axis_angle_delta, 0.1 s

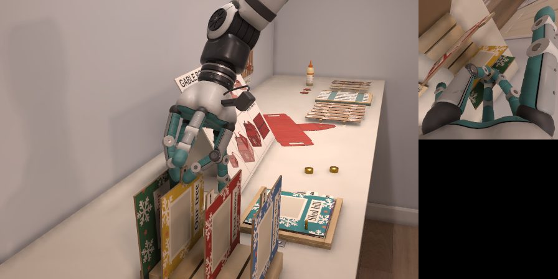R 736 200 978, 18 55 -81, 98 -16 10, 0, tips 0 -5 145, 103 -33 138, 6 7 147, -5 7 147, -102 -33 138. Camera 519 776 1244, 28 -90 -32, -96 -29 -2

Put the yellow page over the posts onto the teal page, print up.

position: 0.0 0.0 0.0; gripper: 2.6; thumb: 0.0 2.7 -2.3; index: -0.6 0.2 0.4; middle: -1.7 -2.2 -2.2; ring: 1.7 -2.4 -2.4; little: 0.6 0.2 0.4
